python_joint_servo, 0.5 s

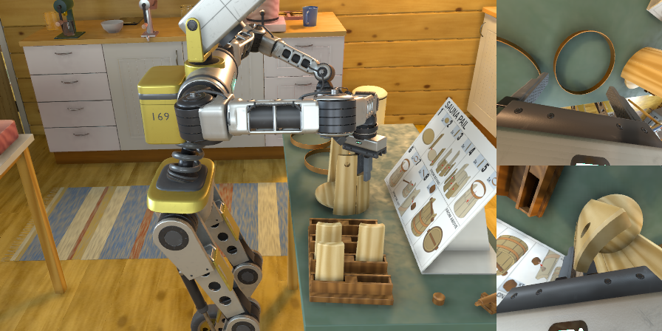R joints 95 12 -107 85 -88 77 -153, 462 -20 912, 5 -5 -100, -72 69 -7, 12. L joints 93 77 -113 105 -72 61 20, 385 315 884, 1 -39 -92, 2 -92 39, 110. Torso joints 422. Base. Camera 230 -1203 1581, -7 88 -47, 100 5 -4
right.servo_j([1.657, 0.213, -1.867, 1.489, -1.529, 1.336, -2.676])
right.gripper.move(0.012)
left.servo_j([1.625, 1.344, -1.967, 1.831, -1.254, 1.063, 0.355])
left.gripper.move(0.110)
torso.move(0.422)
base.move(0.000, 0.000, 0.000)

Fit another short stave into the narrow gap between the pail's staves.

right.servo_j([1.655, 0.213, -1.864, 1.493, -1.528, 1.333, -2.680])
right.gripper.move(0.032)
